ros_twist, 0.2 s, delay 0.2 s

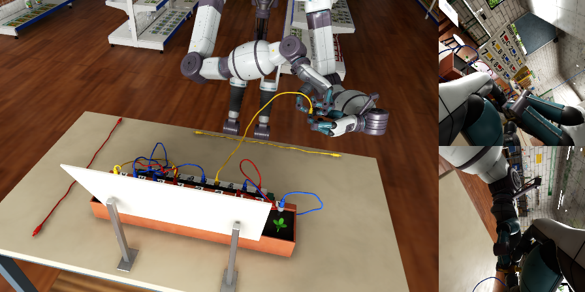R 660 254 244, 77 -9 -63, 22 97 13, 12, tips 24 35 133, 26 81 135, 9 54 93. L 648 244 228, -25 -97 0, -97 25 0, 0, tips 25 -45 132, 28 -70 135, 9 -56 79. Base. Camera 1589 101 861, -74 -13 -66, -21 98 4

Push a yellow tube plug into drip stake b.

right_twist: {linear: {x: 0.000, y: 0.000, z: 0.000}, angular: {x: 0.00, y: 0.00, z: 0.00}}
right_gripper: {position: 0.008}
right_thumb: {thumb_x: 0.000, thumb_y: -0.018, thumb_z: 0.001}
right_index: {index_x: 0.006, index_y: -0.021, index_z: 0.001}
right_middle: {middle_x: 0.000, middle_y: 0.000, middle_z: 0.000}
left_twist: {linear: {x: 0.000, y: 0.000, z: 0.000}, angular: {x: 0.00, y: 0.00, z: 0.00}}
left_gripper: {position: 0.000}
left_thumb: {thumb_x: 0.000, thumb_y: 0.000, thumb_z: 0.000}
left_index: {index_x: 0.000, index_y: 0.000, index_z: 0.000}
left_middle: {middle_x: 0.000, middle_y: 0.000, middle_z: 0.000}
cmd_vel: {linear: {x: 0.000, y: 0.000}, angular: {z: 0.00}}
